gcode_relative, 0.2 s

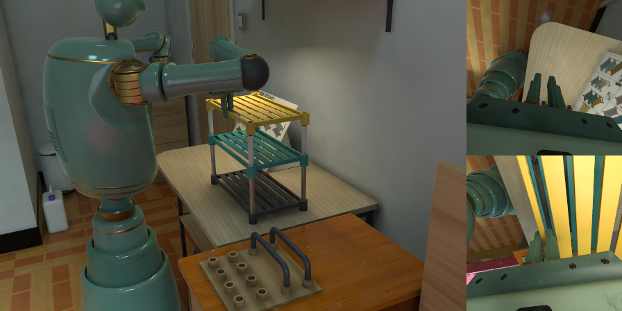R 386 -128 324, 1 -2 -100, 100 -7 1, 8. L 342 398 311, 1 -1 -100, 100 -8 1, 14. Base. Camera -236 -1413 714, 41 84 -35, 89 -46 -5

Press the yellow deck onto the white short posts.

T1 G91 G1 X0.0 Y-0.3 Z-6.9 A0.0 B-0.2 C-0.1 S0.0
